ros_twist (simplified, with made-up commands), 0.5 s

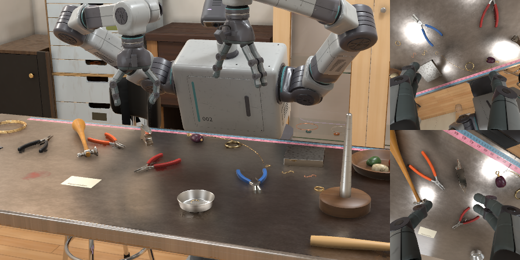R 543 -140 140, -1 1 -100, -46 89 1, 78, tips 0 -53 146, 12 43 144, -12 43 144. L 561 158 225, 0 0 -100, -41 -91 0, 126, tips 0 75 145, 12 -74 147, -12 -74 147. Camera 2113 618 617, -89 -33 -31, -34 94 -3

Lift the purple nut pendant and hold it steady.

right_twist: {linear: {x: -0.098, y: 0.181, z: -0.083}, angular: {x: 0.01, y: 0.01, z: 0.63}}
right_gripper: {position: 0.048}
right_thumb: {thumb_x: 0.000, thumb_y: 0.031, thumb_z: -0.027}
right_index: {index_x: 0.000, index_y: -0.020, index_z: -0.017}
right_middle: {middle_x: 0.000, middle_y: -0.020, middle_z: -0.017}
left_twist: {linear: {x: 0.019, y: 0.010, z: -0.087}, angular: {x: -0.01, y: 0.00, z: -0.51}}
left_gripper: {position: 0.126}
left_thumb: {thumb_x: 0.000, thumb_y: 0.000, thumb_z: 0.000}
left_index: {index_x: 0.000, index_y: 0.000, index_z: 0.000}
left_middle: {middle_x: 0.000, middle_y: 0.000, middle_z: 0.000}
